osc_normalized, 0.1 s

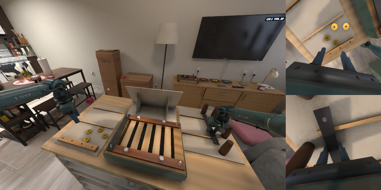R 563 -473 25, 15 -4 -99, 25 97 0, 31. L 515 380 190, 5 -8 -100, -86 -51 0, 50. Base. Camera 119 1 583, 86 1 -52, 1 -100 0

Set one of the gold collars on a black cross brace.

[-0.001, 0.005, 0.086, 0.000, 0.000, 0.000, 0.99, 0.006, -0.008, -0.019, 0.028, -0.013, -0.070, 0.04, 0.000, 0.000, 0.000]
